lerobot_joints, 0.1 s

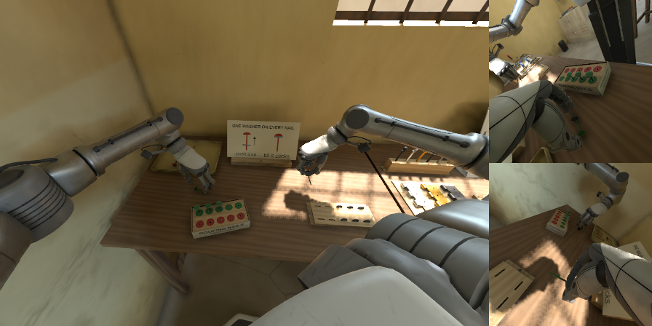R joints -37 80 33 125 109 -64 -39, 366 -492 909, -7 1 -100, 58 81 -3, 0, tips 19 45 122, 20 56 123, 7 48 69, -11 46 61. L joints 84 8 -72 59 119 -84 -86, 574 -156 871, 0 0 -100, 86 51 0, 57, tips 13 -14 134, 26 -87 135, 7 -87 136, -11 -43 71. Torso joints 683. Base. Head -34 43. Camera 123 -51 1386, 60 -41 -69, -57 -82 0
{"right_j1.pos": -36.7, "right_j2.pos": 80.4, "right_j3.pos": 32.7, "right_j4.pos": 125.4, "right_j5.pos": 108.8, "right_j6.pos": -64.1, "right_j7.pos": -38.9, "right_grip.pos": 0, "right_thumb_x.pos": 18.8, "right_thumb_y.pos": 45.3, "right_thumb_z.pos": 122.3, "right_index_x.pos": 19.9, "right_index_y.pos": 56.5, "right_index_z.pos": 123.2, "right_middle_x.pos": 7.0, "right_middle_y.pos": 48.3, "right_middle_z.pos": 69.2, "right_ring_x.pos": -11.4, "right_ring_y.pos": 46.0, "right_ring_z.pos": 61.4, "left_j1.pos": 84.1, "left_j2.pos": 7.9, "left_j3.pos": -71.6, "left_j4.pos": 59.2, "left_j5.pos": 118.5, "left_j6.pos": -84.0, "left_j7.pos": -86.0, "left_grip.pos": 55, "left_thumb_x.pos": 12.6, "left_thumb_y.pos": -14.3, "left_thumb_z.pos": 134.2, "left_index_x.pos": 25.7, "left_index_y.pos": -86.9, "left_index_z.pos": 135.5, "left_middle_x.pos": 6.8, "left_middle_y.pos": -87.4, "left_middle_z.pos": 135.6, "left_ring_x.pos": -10.6, "left_ring_y.pos": -43.2, "left_ring_z.pos": 70.9, "t1.pos": 682.7, "forward.pos": 0.0, "left.pos": 0.0, "turn_left.pos": 0.0, "pan.pos": -34.5, "tilt.pos": 43.0}

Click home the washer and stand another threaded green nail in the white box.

{"right_j1.pos": -43.0, "right_j2.pos": 73.4, "right_j3.pos": 38.5, "right_j4.pos": 123.0, "right_j5.pos": 109.5, "right_j6.pos": -69.0, "right_j7.pos": -45.8, "right_grip.pos": 0, "right_thumb_x.pos": 18.7, "right_thumb_y.pos": 51.0, "right_thumb_z.pos": 119.7, "right_index_x.pos": 20.2, "right_index_y.pos": 54.2, "right_index_z.pos": 122.3, "right_middle_x.pos": 7.0, "right_middle_y.pos": 48.4, "right_middle_z.pos": 69.1, "right_ring_x.pos": -11.0, "right_ring_y.pos": 45.6, "right_ring_z.pos": 61.9, "left_j1.pos": 84.1, "left_j2.pos": 7.9, "left_j3.pos": -71.6, "left_j4.pos": 59.1, "left_j5.pos": 118.5, "left_j6.pos": -84.0, "left_j7.pos": -86.1, "left_grip.pos": 55, "left_thumb_x.pos": 12.2, "left_thumb_y.pos": -14.2, "left_thumb_z.pos": 134.2, "left_index_x.pos": 25.7, "left_index_y.pos": -87.4, "left_index_z.pos": 135.5, "left_middle_x.pos": 6.8, "left_middle_y.pos": -87.5, "left_middle_z.pos": 135.5, "left_ring_x.pos": -11.2, "left_ring_y.pos": -43.1, "left_ring_z.pos": 70.3, "t1.pos": 682.8, "forward.pos": -0.1, "left.pos": 0.2, "turn_left.pos": 0.0, "pan.pos": -34.4, "tilt.pos": 43.0}
